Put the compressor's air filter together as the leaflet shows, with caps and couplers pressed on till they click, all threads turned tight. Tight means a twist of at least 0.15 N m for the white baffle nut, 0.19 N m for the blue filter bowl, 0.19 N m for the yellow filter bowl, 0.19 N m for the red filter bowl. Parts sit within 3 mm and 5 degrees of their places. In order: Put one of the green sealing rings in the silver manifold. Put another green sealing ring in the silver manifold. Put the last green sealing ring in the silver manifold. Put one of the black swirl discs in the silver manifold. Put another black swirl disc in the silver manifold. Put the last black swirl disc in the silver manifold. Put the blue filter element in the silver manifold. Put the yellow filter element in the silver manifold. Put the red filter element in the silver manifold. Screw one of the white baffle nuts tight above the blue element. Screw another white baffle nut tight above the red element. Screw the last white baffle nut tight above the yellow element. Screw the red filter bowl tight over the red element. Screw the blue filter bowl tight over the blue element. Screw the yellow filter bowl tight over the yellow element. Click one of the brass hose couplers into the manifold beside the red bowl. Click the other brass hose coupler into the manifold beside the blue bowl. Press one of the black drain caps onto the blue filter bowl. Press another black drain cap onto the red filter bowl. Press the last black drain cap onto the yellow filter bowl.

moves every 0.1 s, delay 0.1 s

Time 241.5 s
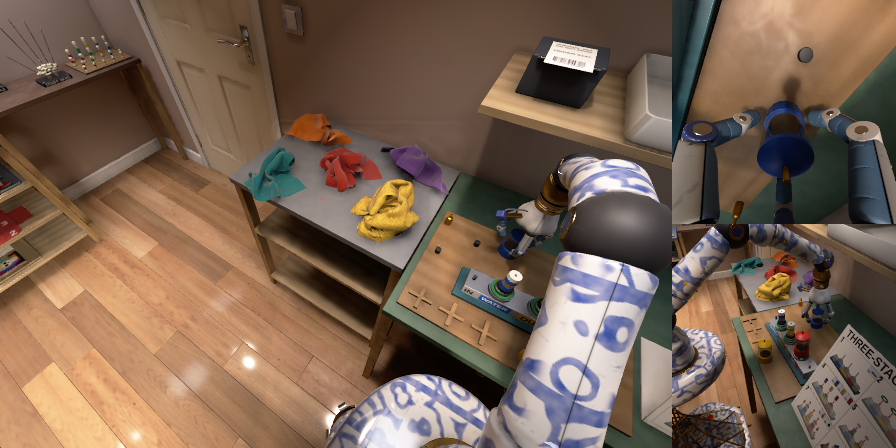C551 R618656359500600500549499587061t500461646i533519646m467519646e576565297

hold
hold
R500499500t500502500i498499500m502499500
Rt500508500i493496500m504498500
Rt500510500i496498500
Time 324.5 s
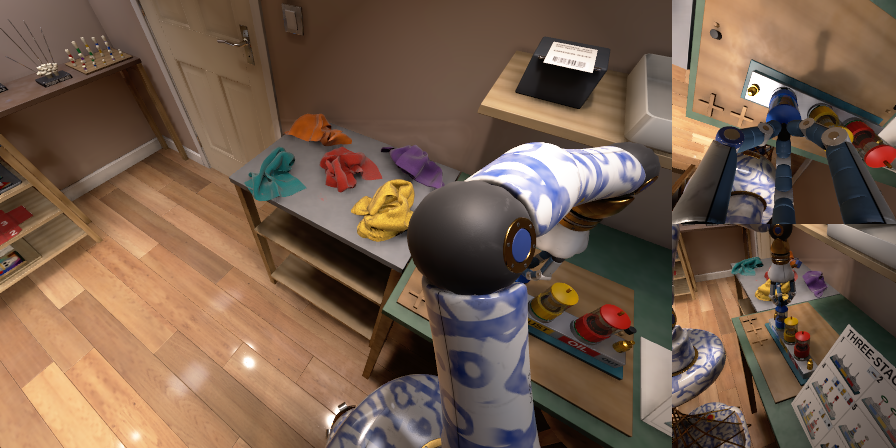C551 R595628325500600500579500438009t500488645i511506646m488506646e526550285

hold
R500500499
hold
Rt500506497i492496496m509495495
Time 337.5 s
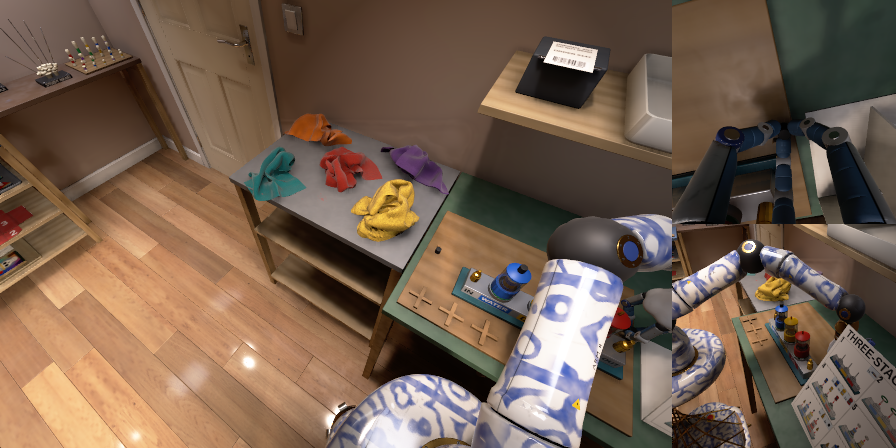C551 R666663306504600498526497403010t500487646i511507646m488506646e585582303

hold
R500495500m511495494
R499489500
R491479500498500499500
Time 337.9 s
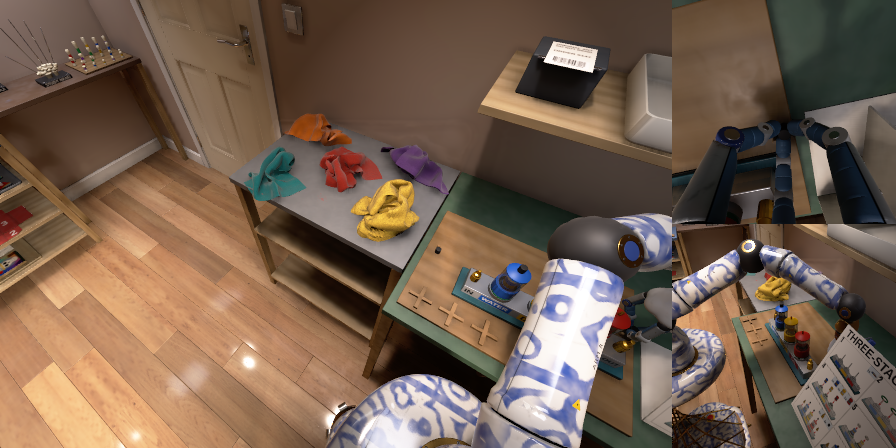C551 R666661305504600498526497403010t500487646i511506646m489506646e585582303

R483470500497499498500
R475461499498498498500e469478502
R470457497499498499500
R466455497499498500500
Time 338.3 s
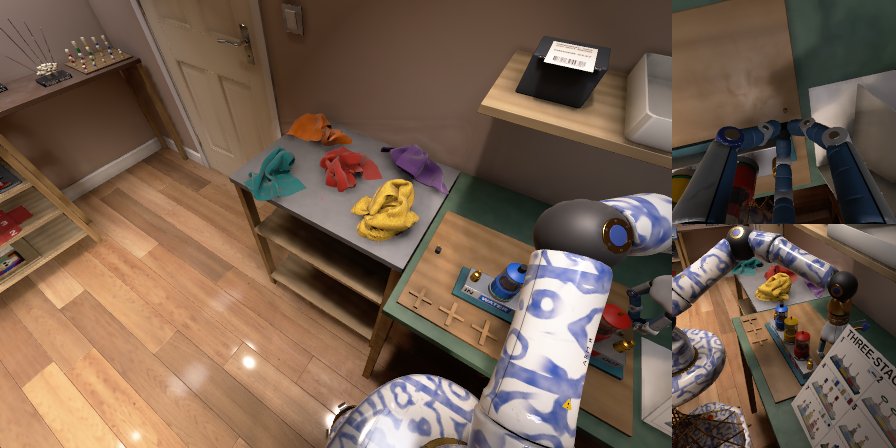C551 R658647305507600496528494404010t500487646i511506646m489506646e576574304

R464455496500498501500
R463458496500498501500
R464464496501499502500e467478489
R467471497501500503500
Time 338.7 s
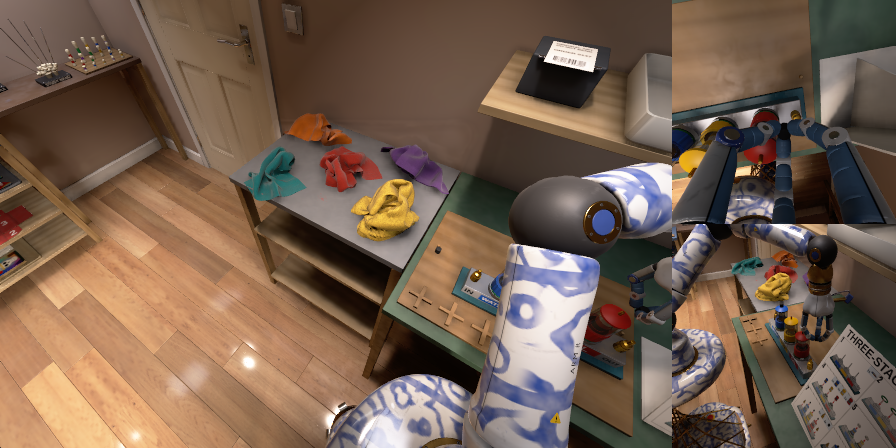C551 R642629303507600497530495405010t500487646i511506646m489506646e559561299

R474479498
R485488499500500502500
R495496499
hold
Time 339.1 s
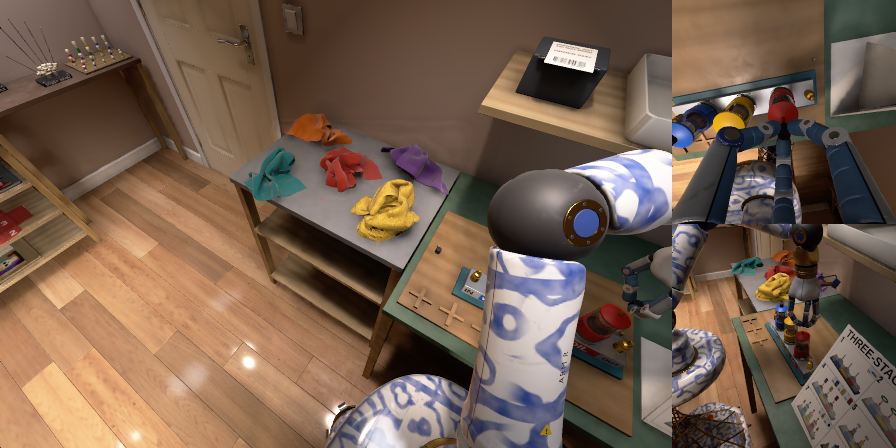C551 R633621302504600498531497405010t500487646i511506646m489506646e550555295

hold
hold
hold
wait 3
R500505500499500502500
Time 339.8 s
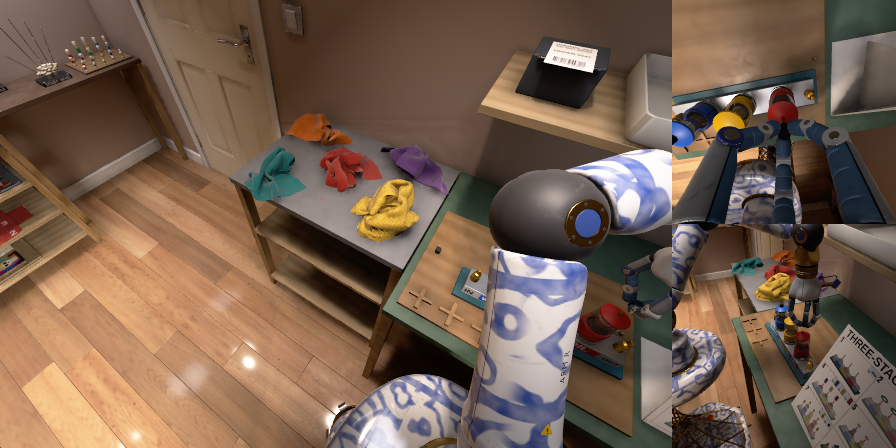C551 R633621302503600498531497405010t500487646i511506646m489506646e550555295

R499510499498500504500
R500510499
R500508499
R500507500
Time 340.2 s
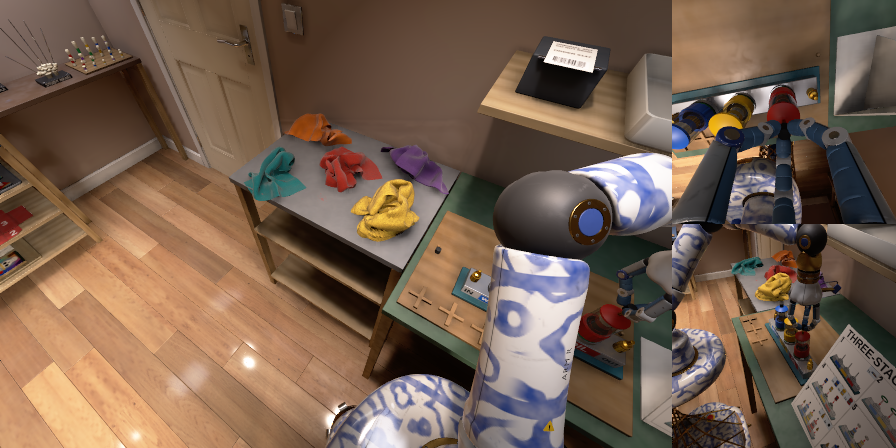C551 R633625302500600496531496405010t500487646i511506646m489506646e552556296

R500507500
R500507500
R500506500
hold
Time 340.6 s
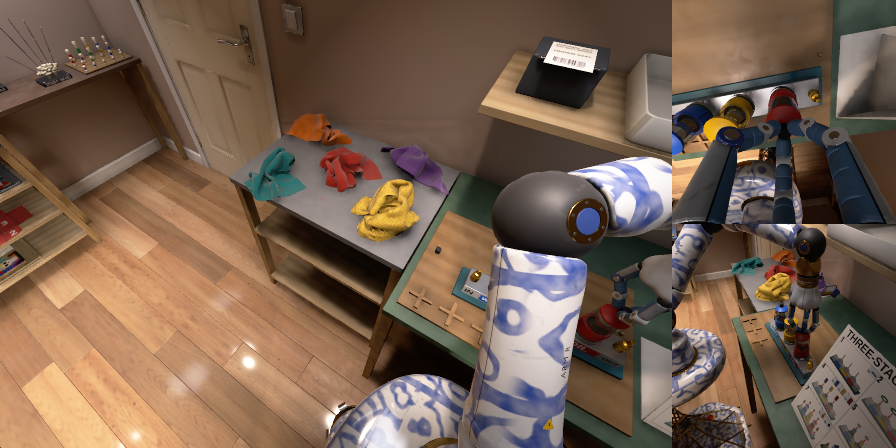C551 R633628302500600496531496405009t500487646i511506646m489506646e552557297

R500501500
Rt500507497i491495495m509496496
Rt500506497i493496496m507498497
Rt500504498i494497497m505498498
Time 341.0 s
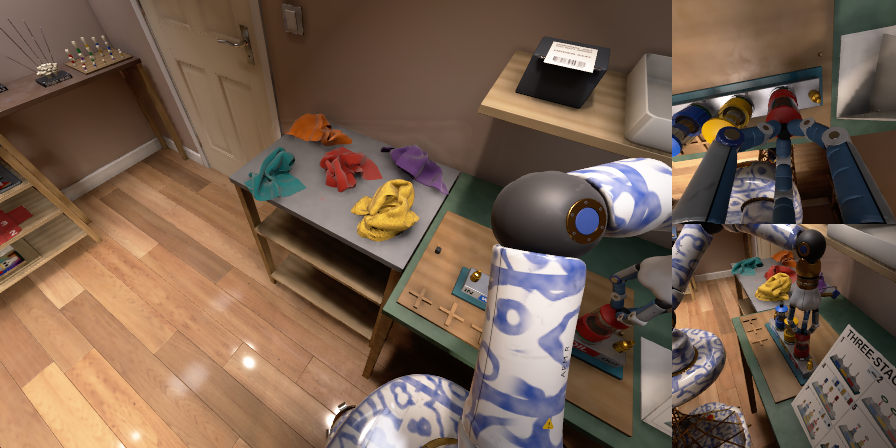C551 R632629302500600496531496405010t500488646i511506646m489506646e552557297

Rt500501499i498499499m502499499
Rt500499500i500499500m500499500
Rt500499500i501500500m499500500
Rt500498500i501501500
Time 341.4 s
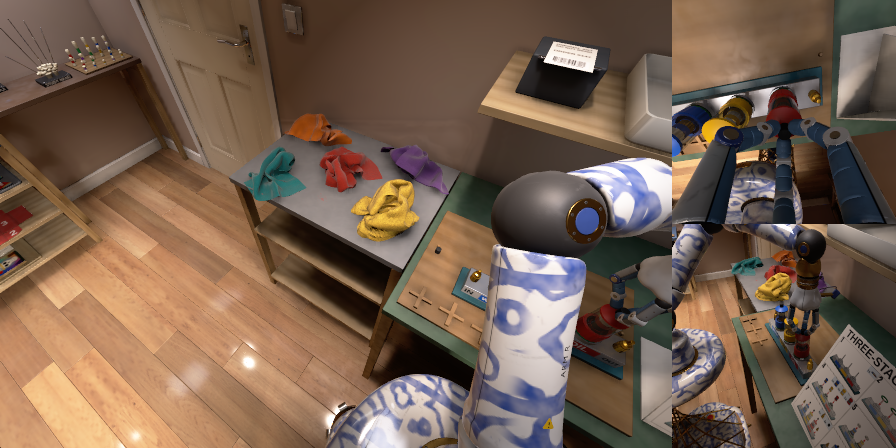C551 R632629302500600496531496405012t500486646i513507646m488507646e552557297

Rt500497500i502501499m498501499
Rt500497500i503502499m497502499
Ri502501500
R500499500t500498500m498501500
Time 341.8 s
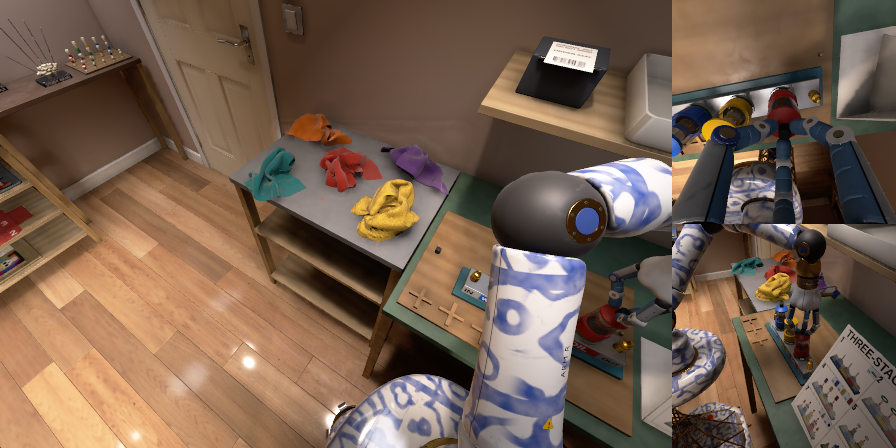C551 R632629302500600496531496405018t500483646i515508645m485508645e552557297

R500494499502500500500i501501501m499501501
R500489499504500500500t500498501m499501501
R500490499
R500493500i501500500
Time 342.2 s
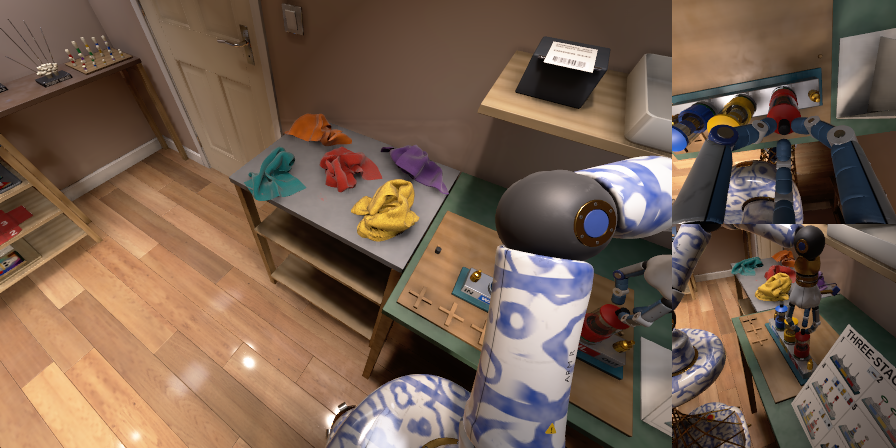C551 R632626302500600500531500405021t500481646i516509646m484509646e552556296

hold
hold
Rt500504499i498499500m502499500
Rt500506499i496498500m504498500
Rt500505500
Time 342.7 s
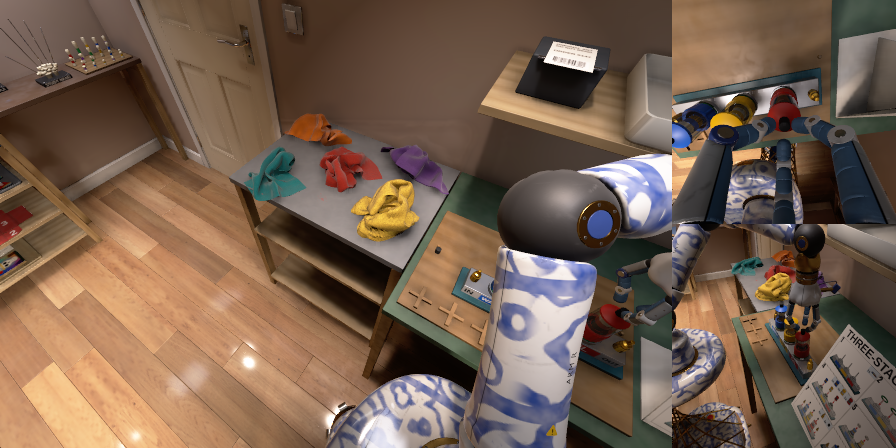C551 R632625302500600500531500405021t500481647i516509646m484509646e552555295

Rt500504500i496498500m504498500
Rt500504500i496498500m504498500
Rt500505500i496498500m504498500
Rt500504500i496498500m504498500
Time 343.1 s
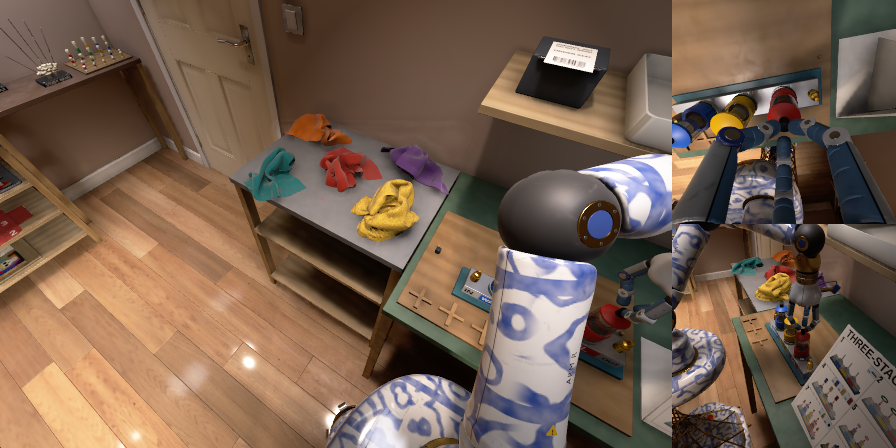C551 R632625302500600500531500405010t500488646i512507647m488507647e552555295

Rt500504500i496497500m504497500
Rt500505500i496497500m504497500
Ri496497500m504497500
Rt500502499i497498498m503498498
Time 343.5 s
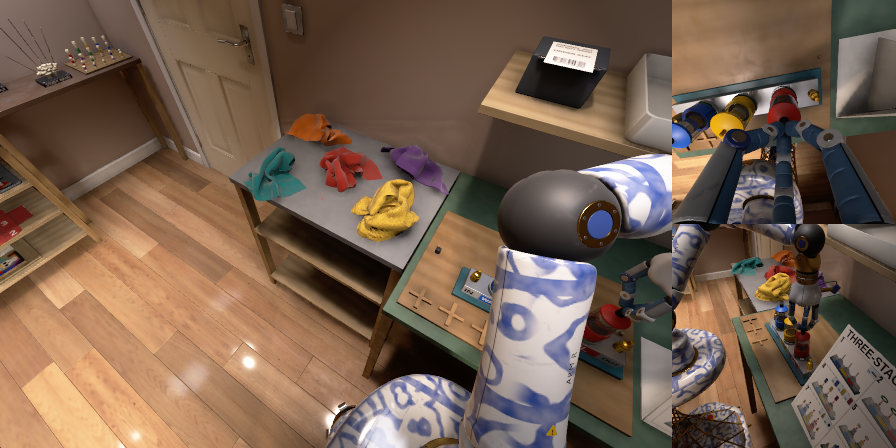C551 R632625302500600500531500405001t500492647i508504647m492504647e552555295

R500502500t500505498i494496497m506496497
R500505500i494496496m506496496
R500508500t500505498
R500511500i494497497m506497497
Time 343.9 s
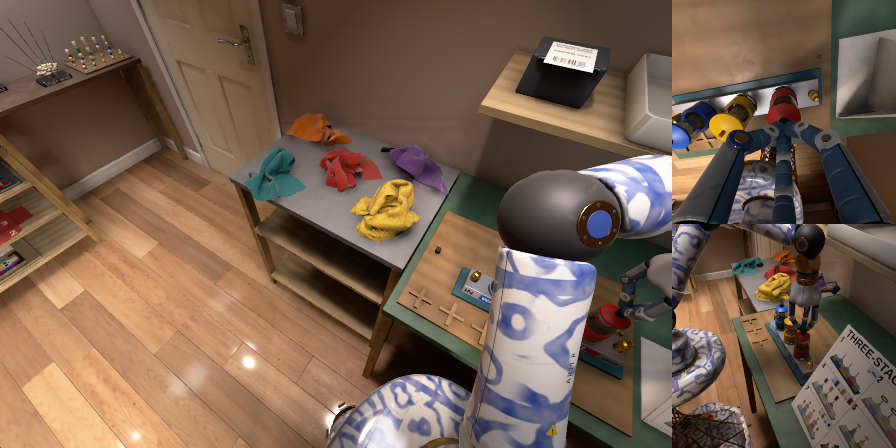C551 R633625302500600500531500405000t500493647i507504647m493504647e552555295

R500513501t500507497i492496497m508496497
R500515501t500510495i488494494m512494494
R500515501t500512493i486493492m514493492
hold
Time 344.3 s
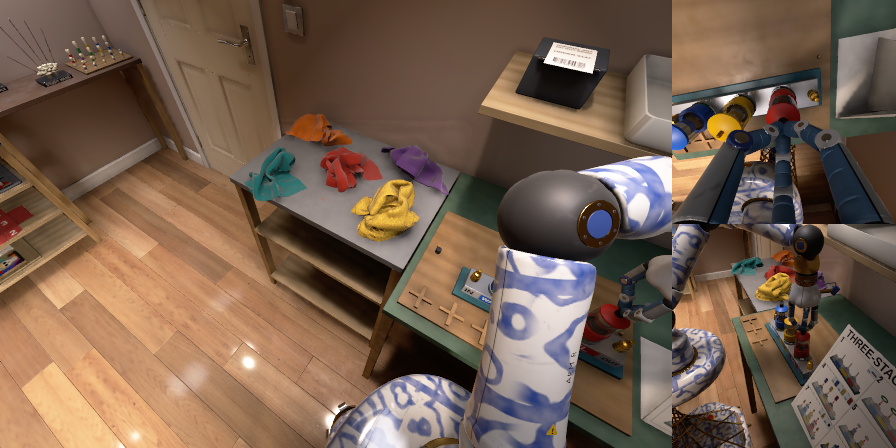C551 R633626302501600500531500405000t500493647i507503646m493503646e553555295

R500510502t500512494
R500504501
R500501501e499502502
R500498501t500511494e499502502
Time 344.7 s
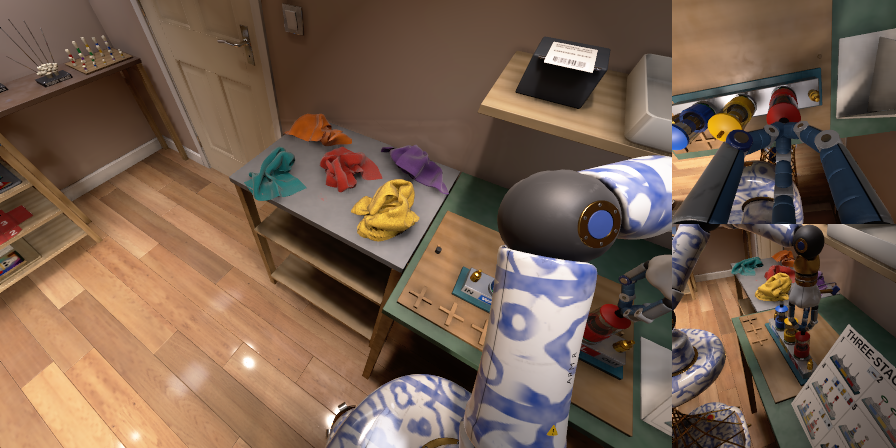C551 R633626302500600500531500405000t500493647i505503646m494503646e552555295

Rt500505496i493496495m508496495
Rt500495499i502501499m498501499
Rt500489500i509505500m491505500
Rt500489500i510506501m491506501
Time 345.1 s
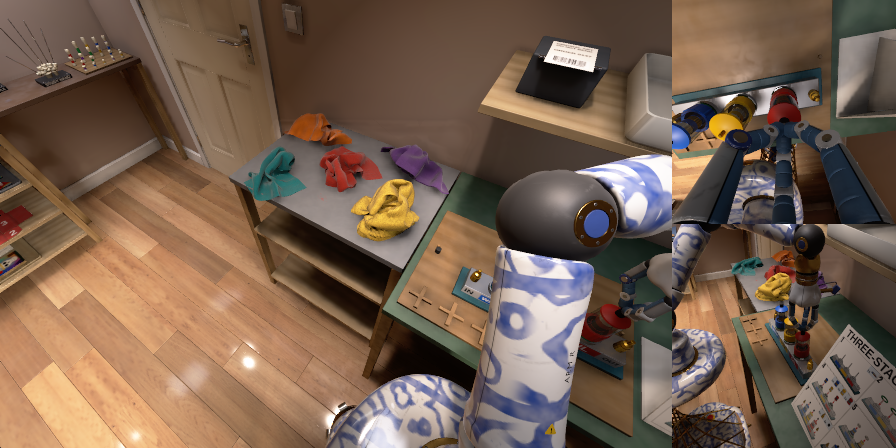C551 R632625302500600500531500405000t500492646i506504646m493504646e552555295

hold
Rt500497500
Ri501501500
Rm499500500
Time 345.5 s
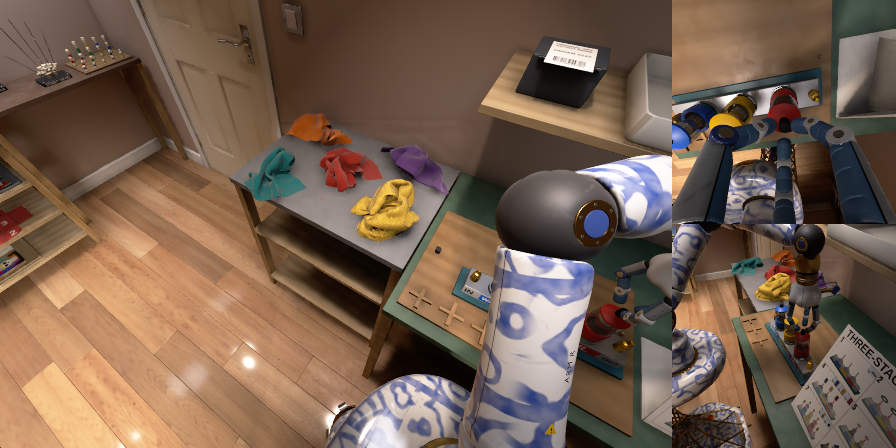C551 R632625302500600500531500405021t500481646i516509647m485509647e552555295

R500505500
R500510500
R500509500
R500505500
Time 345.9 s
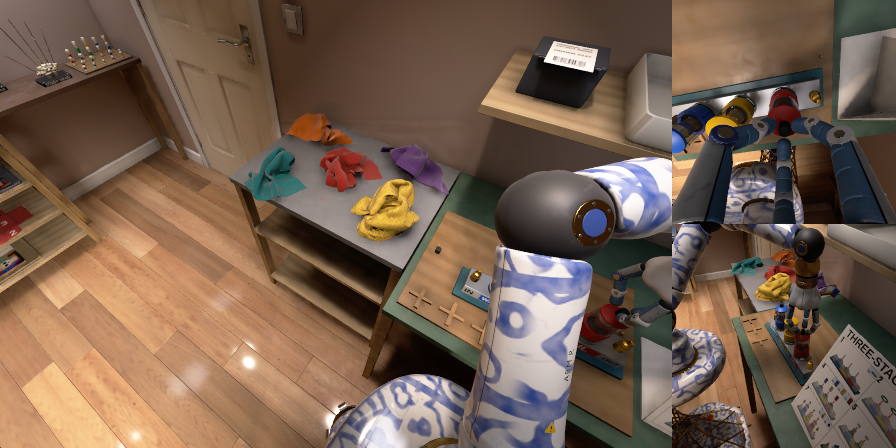C551 R632628302500600500531500405021t500481647i516509647m484509647e552556296

hold
hold
Rt500503500i498498500m503498500
Rt500505500i496497500m505497500
Rt500505500
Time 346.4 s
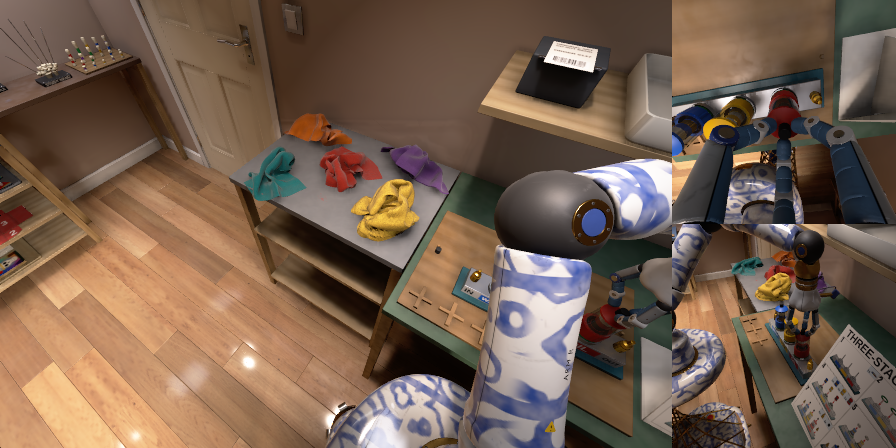C551 R632629302500600500531500405018t500483647i515509647m485508647e552556296

Rt500501499i498499499m502499499
Rt500503498i495497497m506497496
Rt500506497i491495495m509495494
Rt500504498i494497497m507496496
R500499500t500504498i493496496m508496496
R500497500t500504498i492496496
hold
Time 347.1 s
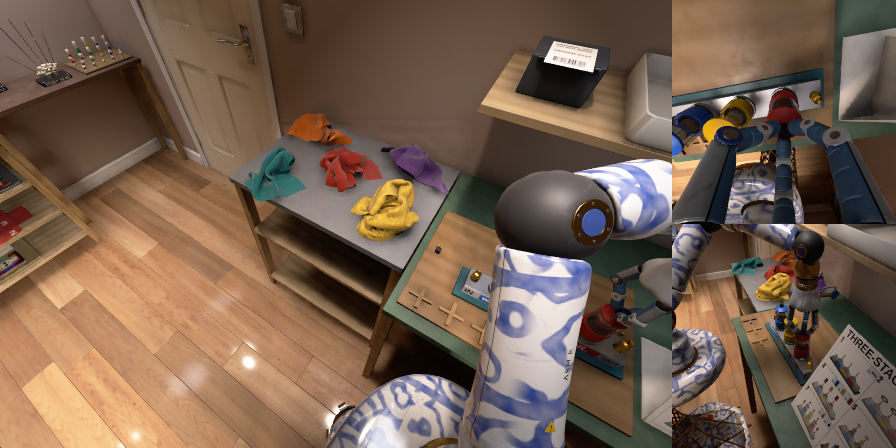C551 R632629302500600500531500405011t500487645i512507646m488506646e552556296

Rt500505498m509495496
Rt500506497i491495495m510494494
Rt500507497i489494494m512494494
Rt500506497i492495495m509495495
Rt500502500i497498499m503498499
Rt500499500i501500500m499500500
Rt500498500i501501500m499501500
Rt500498499i502501499m498501499
Rt500497500i502501500
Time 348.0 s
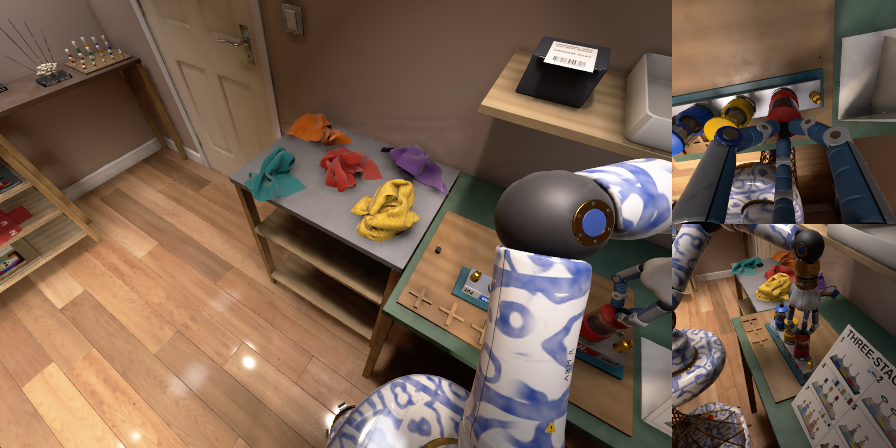C551 R632628302500600500531500405014t500486646i513507646m487507647e552556296

Rt500498500i502501500m498501500
Rt500498500i502501500m497502500
Rt500498501
Rt500498501i501501501
Ri501501501
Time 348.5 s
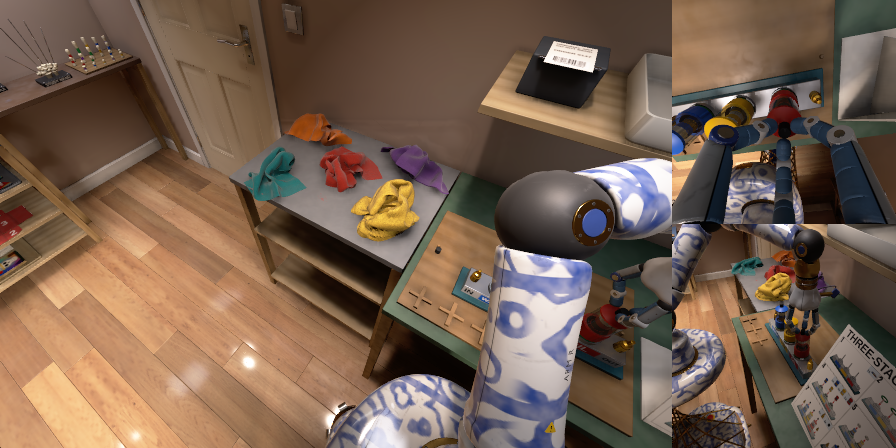C551 R632628302500600500531500405020t500483646i516509646m484509646e552556296

Rt500499500
hold
R500499500
R499494501
R496488504t500498500i502501500m498501500
R486485513500498500500
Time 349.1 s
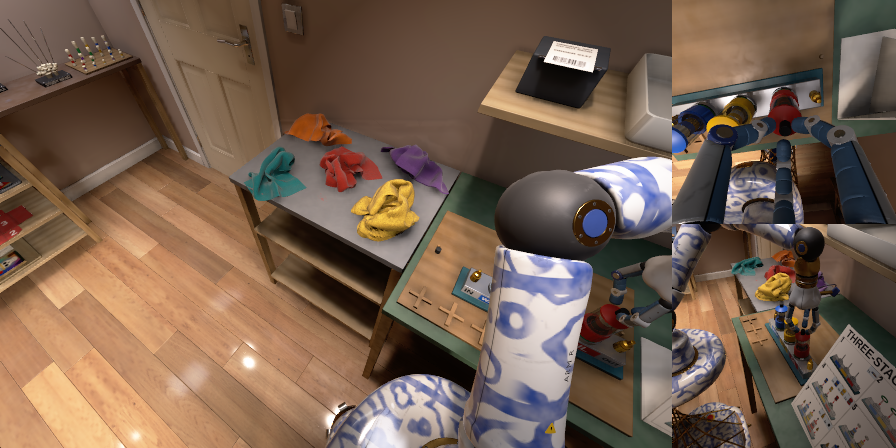C551 R632626302500600500531500405022t500481646i516509647m483509646e552556295

R476485522500497500500i502501500
R466490531500496500500e471500500
R460497538500494500500e467503502
R457500541500494500500e468504501
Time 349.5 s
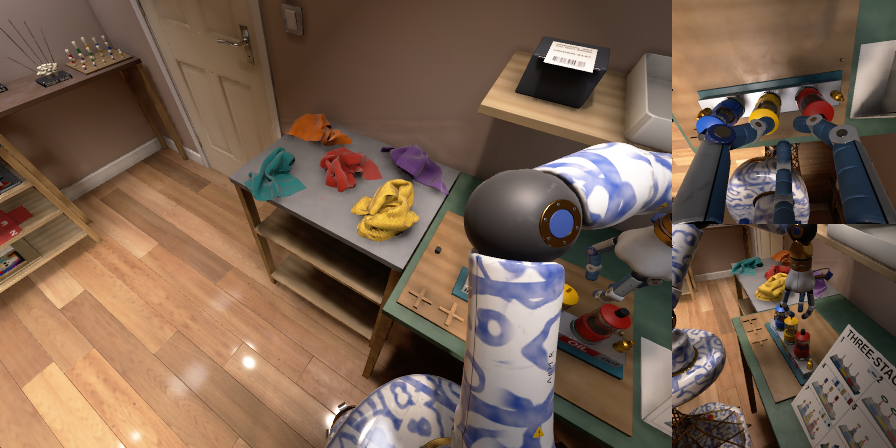C551 R620621313500600500536500407026t500479646i518510647m481510646e543554294

R457501540500494500500e471505499
R457502540501494501500e474507500
R457506540501494501500
R457519540500494501500
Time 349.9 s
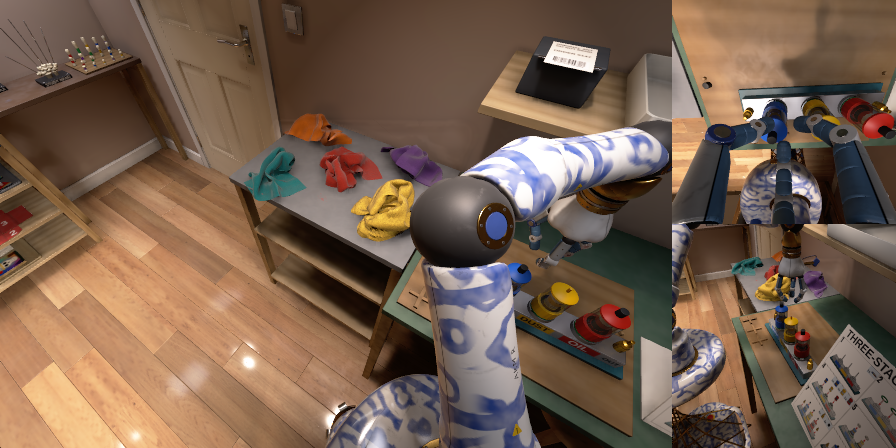C551 R601622331501600500544500410027t500479646i519510647m481510646e530557295

R457533540500494501500
R457543539500494501500e478524511
R458548538501494500500
R461548536501495500500
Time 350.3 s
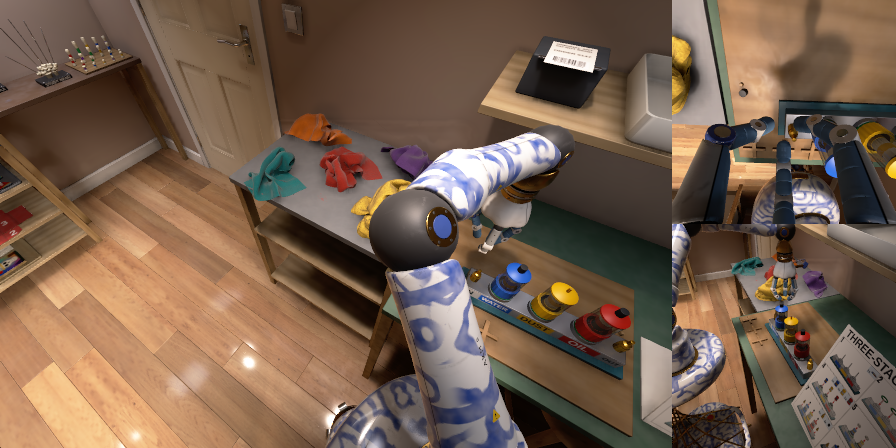C551 R582637348500600499552499415027t500479646i519510647m481510646e520565298

R467544531501496501500
R478531521501497501500
R489517511
R496506504
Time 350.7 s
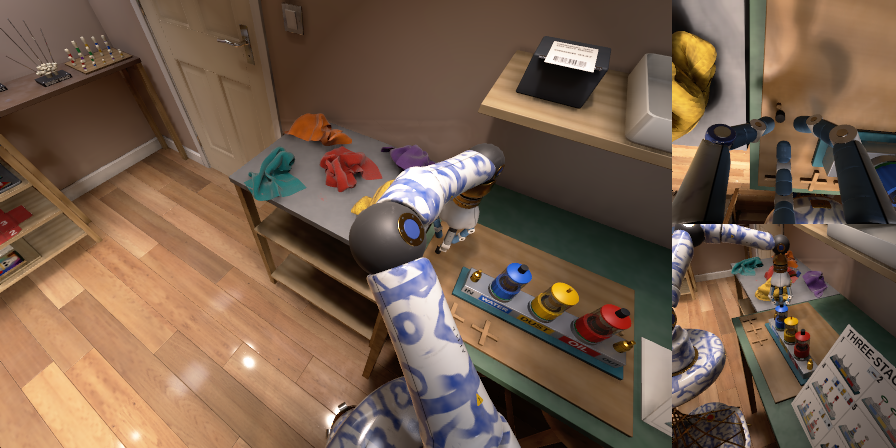C551 R569653360500600499557499418027t500479646i519510647m481510646e515575302

hold
hold
hold
hold
R500509498e497506502
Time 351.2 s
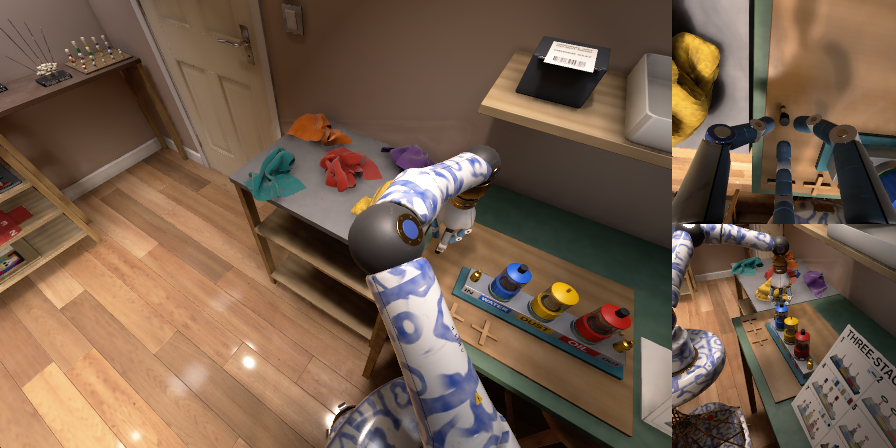C551 R569654360500600500557500418027t500479646i519510647m481510646e514576303

R500518497
R500519498
R500516498
R500510498
